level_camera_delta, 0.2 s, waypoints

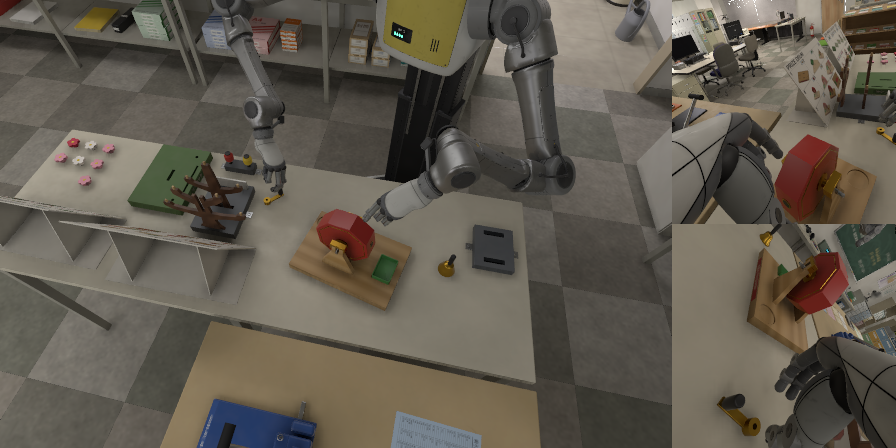R -214 947 777, -28 94 -20, 59 0 -81, 38, tips 14 24 134, 26 78 135, 7 78 135, -11 43 71. L 120 770 541, -18 93 32, 85 -2 52, 57, tips 10 -1 134, 16 -101 136, 7 -47 80, -11 -44 71. Camera 1039, 0 84 54, 100 0 0

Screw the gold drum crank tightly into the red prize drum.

R500500500t500500500i500500500m500500500r500500500 L514512477518478514501t500500500i500499500m500500499r500500500
